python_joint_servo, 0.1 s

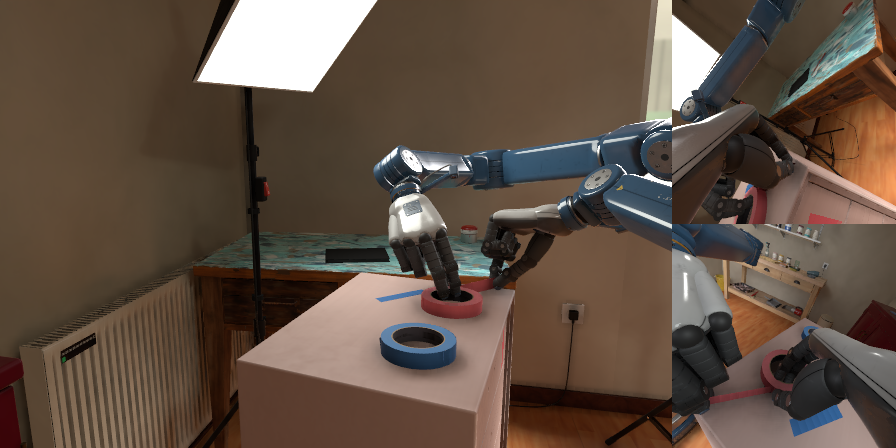R joints -18 81 20 112 119 -70 -34, 514 -446 878, -21 24 -95, 61 79 7, 14, tips 22 50 176, 33 85 178, 9 86 177, -14 61 80, -31 59 72. L joints 76 -8 -91 112 32 -58 36, 385 -434 874, 31 -30 -90, 3 95 -30, 0, tips 21 -59 176, 24 -73 178, 9 -63 89, -14 -60 80, -31 -59 73. Torso joints 244. Camera 1172 228 1177, -51 -84 -19, -86 52 -1
right.servo_j([-0.318, 1.405, 0.345, 1.957, 2.084, -1.214, -0.589])
right.gripper.move(0.014)
right.move_thumb(0.022, 0.050, 0.176)
right.move_index(0.033, 0.085, 0.178)
right.move_middle(0.009, 0.086, 0.177)
right.move_ring(-0.014, 0.061, 0.080)
right.move_little(-0.031, 0.059, 0.072)
left.servo_j([1.332, -0.141, -1.597, 1.960, 0.557, -1.006, 0.630])
left.gripper.move(0.000)
left.move_thumb(0.021, -0.059, 0.176)
left.move_index(0.024, -0.073, 0.178)
left.move_middle(0.009, -0.063, 0.089)
left.move_ring(-0.014, -0.060, 0.080)
left.move_little(-0.031, -0.059, 0.073)
torso.move(0.244)

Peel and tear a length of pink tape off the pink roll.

right.servo_j([-0.317, 1.407, 0.342, 1.955, 2.084, -1.212, -0.592])
right.gripper.move(0.000)
right.move_thumb(0.025, 0.079, 0.165)
right.move_index(0.031, 0.070, 0.173)
right.move_middle(0.008, 0.072, 0.171)
right.move_little(-0.031, 0.059, 0.073)
left.servo_j([1.250, -0.095, -1.601, 2.000, 0.410, -0.945, 0.669])
left.move_thumb(0.025, -0.088, 0.163)
left.move_index(0.030, -0.043, 0.163)
left.move_middle(0.009, -0.064, 0.089)
left.move_ring(-0.015, -0.061, 0.080)
left.move_little(-0.031, -0.060, 0.072)
